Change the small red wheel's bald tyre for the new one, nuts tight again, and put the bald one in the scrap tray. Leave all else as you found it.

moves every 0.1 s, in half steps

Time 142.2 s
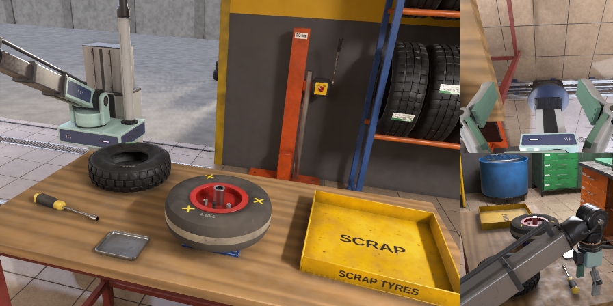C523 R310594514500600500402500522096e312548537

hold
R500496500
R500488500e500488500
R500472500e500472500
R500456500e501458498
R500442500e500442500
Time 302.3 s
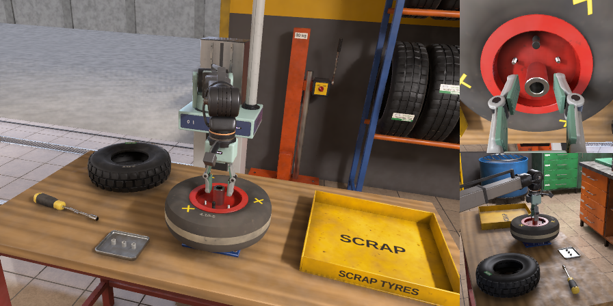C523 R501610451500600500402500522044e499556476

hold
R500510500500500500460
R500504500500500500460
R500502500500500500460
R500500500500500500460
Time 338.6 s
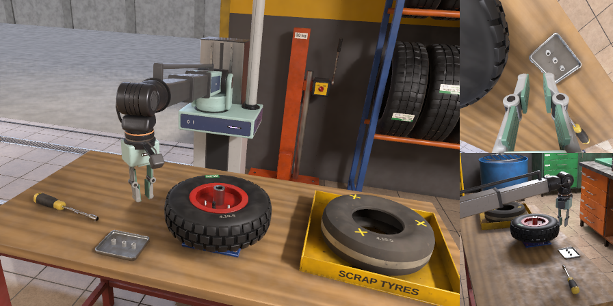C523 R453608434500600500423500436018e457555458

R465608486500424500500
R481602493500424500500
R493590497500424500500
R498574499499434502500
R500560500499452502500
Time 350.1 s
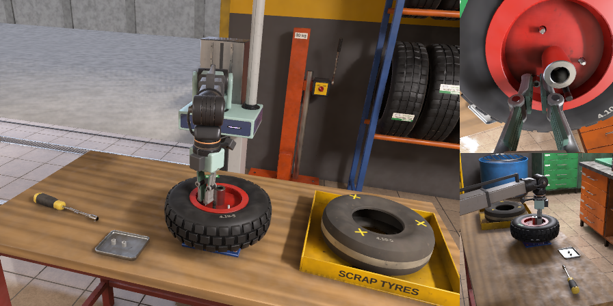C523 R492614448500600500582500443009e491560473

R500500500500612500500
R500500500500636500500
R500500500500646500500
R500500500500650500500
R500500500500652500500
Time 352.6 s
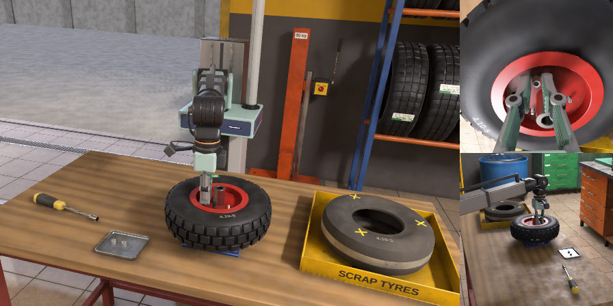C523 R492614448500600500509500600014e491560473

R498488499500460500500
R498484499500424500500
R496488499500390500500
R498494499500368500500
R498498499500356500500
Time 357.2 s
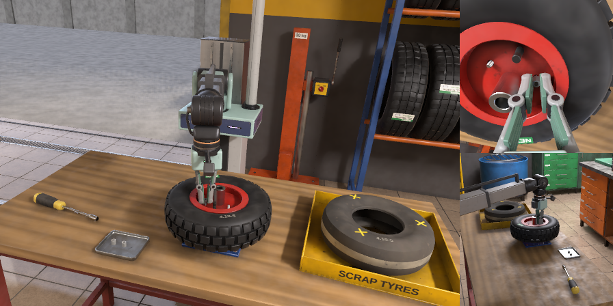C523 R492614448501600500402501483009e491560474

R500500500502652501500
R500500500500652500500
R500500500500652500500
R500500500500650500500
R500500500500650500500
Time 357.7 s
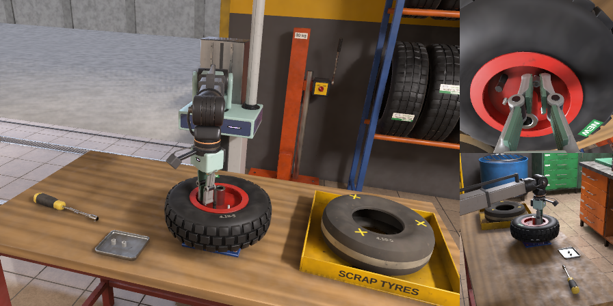C523 R492614448500600500445500583009e491560473

R500500500500644500510
R500500500500604500505
R500500500500560500500
hold
R500500500500502500500
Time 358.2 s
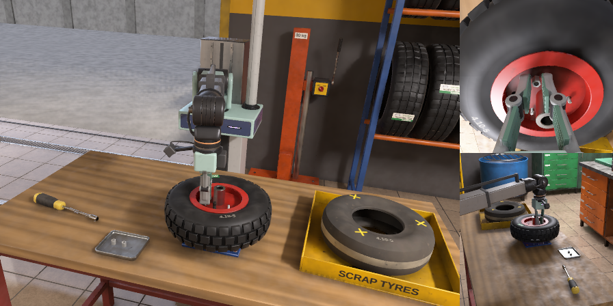C523 R492614448500600500508500600014e491560473

R500492500500474500500
R498486499500444500500
R498486499500406500500
R496490499500378500500
R498496499500360500500
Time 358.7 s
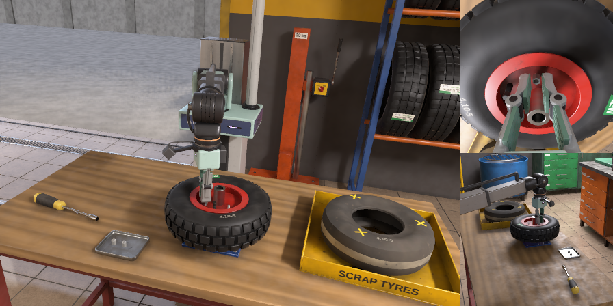C523 R492613448500600500475500597014e491559473

R498498499500352500500
R500500500500350500500
R500500500500350500500
R500500500500350500500
R500500500500350500500
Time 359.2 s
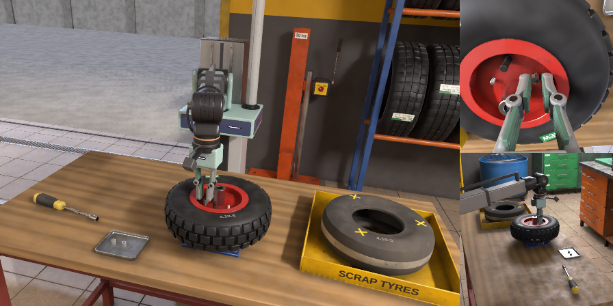C523 R491612448500600500402500520014e491558473

R500500500500348500500
R500500500500348500500
R500500500500348500500
R500500500500350500500
R500500500500350500500
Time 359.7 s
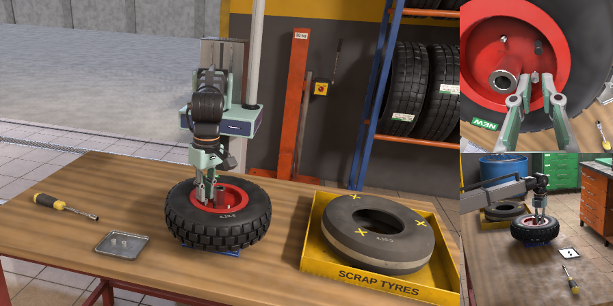C523 R491612448500600500427500432014e490558473

R500500500500350500500
R500500500499348502500
R500500500499348502500
R502500501500348500500
R502502501500354500500
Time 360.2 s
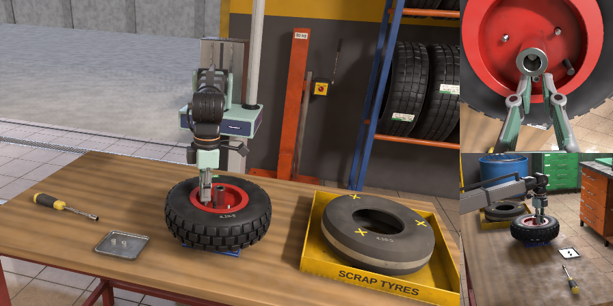C523 R491612448500600500522500402014e491558473

R504510501500376500500
R504516501500406500500
R502514501500442500500
hold
hold
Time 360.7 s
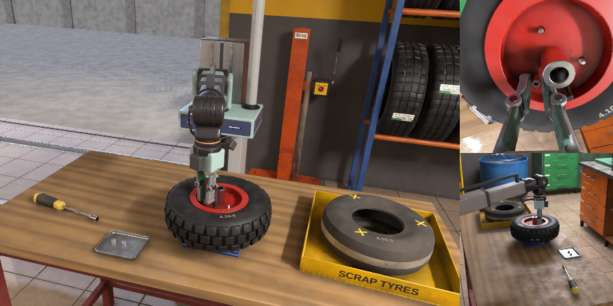C523 R492614448500600500582500442014e491560473

hold
hold
hold
R500500500500500500486
hold
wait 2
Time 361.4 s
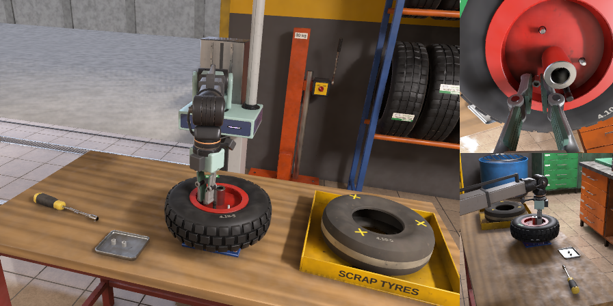C523 R492614448500600500582500443010e491560473

hold
hold
R500500500500526500500
R500500500500570500500
R500500500500612500500
R500500500500638500500
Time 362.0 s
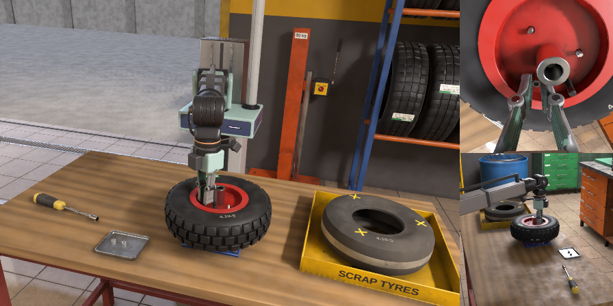C523 R492614448500600500562500422010e491560473

R500500500500646500500
R500500500500650500500
R500502500500650500500
R500502500500650500500
R500502500500650500500
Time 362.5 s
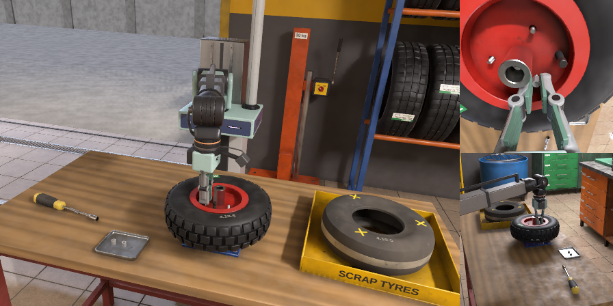C523 R492614448500600500465500406010e491560473

R500500500500652500500
R500500500500652500500
R501500498500652500500
R501500498500650500500
R501500498500652500500
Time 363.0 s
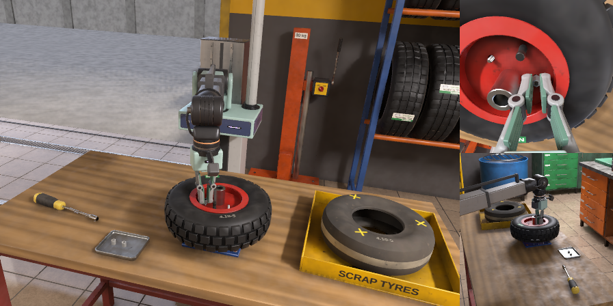C523 R492614449501600500402501483009e490561474

R501500498501652503500
R501500498500652500500
R501500498500652500500
R501500498502652501500
R501500498500650500500
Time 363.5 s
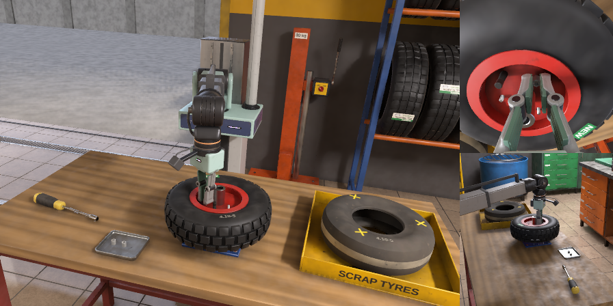C523 R492614448500600500436500577009e491561473

R500500500500650500500
R500500500500626500510
R498500499500582500505
hold
hold
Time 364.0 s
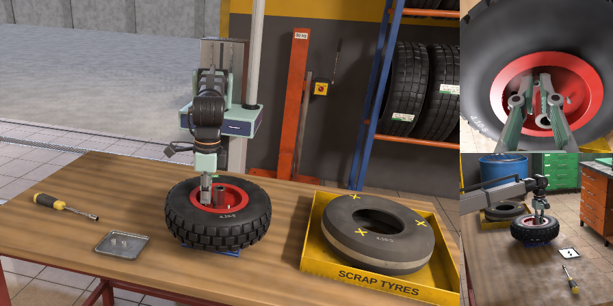C523 R492614448500600500507500600009e491561473

hold
hold
hold
hold
R500496500500486500500
R500488500500460500500
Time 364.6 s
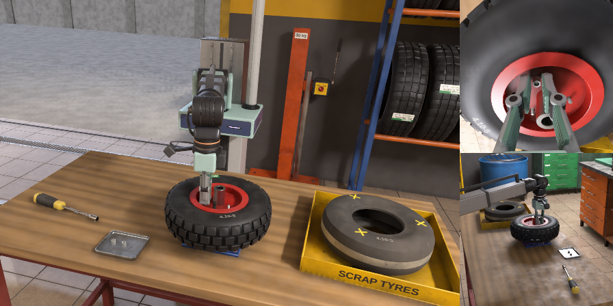C523 R492614448500600500508500600014e491560473

R498486499500424500500
R498488499500392500500
R498494499500368500500
R498498499500356500500
R498500499500350500500
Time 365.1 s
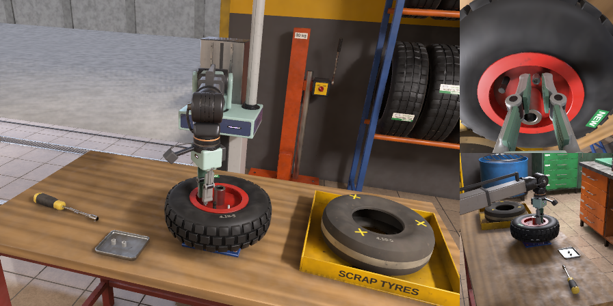C523 R491612448500600500449500586014e491559473

R500500500500350500500
R500500500500350500500
R500500500500350500500
R500500500500348500500
R500500500500348500500
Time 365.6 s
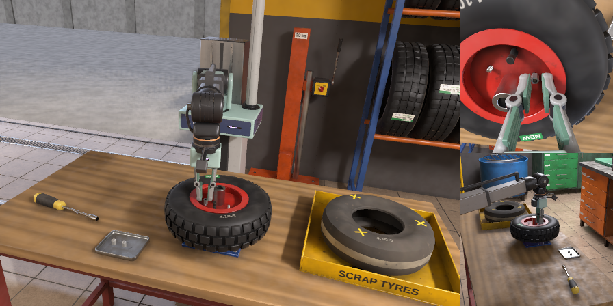C523 R491612448500600500401500489014e490559473

R500500500500348500500
R500500500500350500500
R500500500500350500500
R500500500500350500500
R500500500500348500500
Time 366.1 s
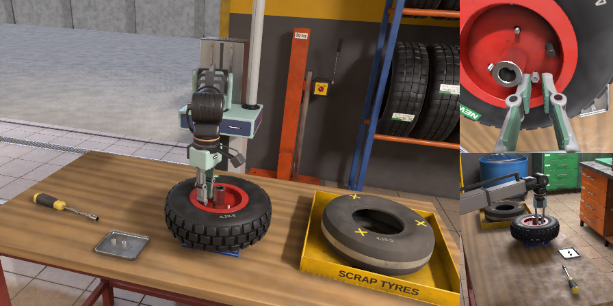C523 R491612448500600500460500408014e491559473

R500500500500348500500
R502500501500348500500
R502500501498350499500
R504504501498364499500
R502512501500390500500
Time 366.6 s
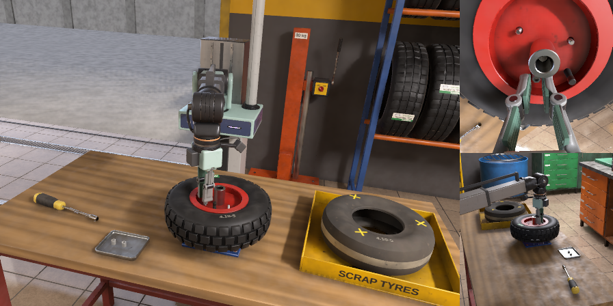C523 R492612448500600500559500419014e491559473

R502516501500424500500
R502514501500458500500
hold
hold
R500500500
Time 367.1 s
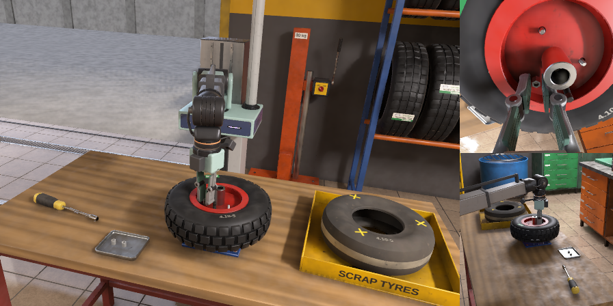C523 R492615448500600500582500443014e491561474

hold
R500500500500500500486
hold
R500500500
hold
R500500500500508500500
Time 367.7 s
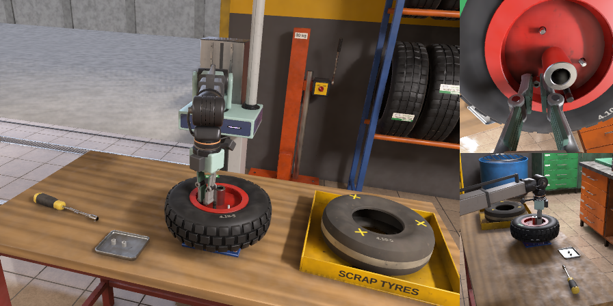C523 R492615448500600500582500443009e491561474

R500500500500546500500
R500500500500592500500
R500500500500628500500
R500500500500644500500
R500500500500648500500
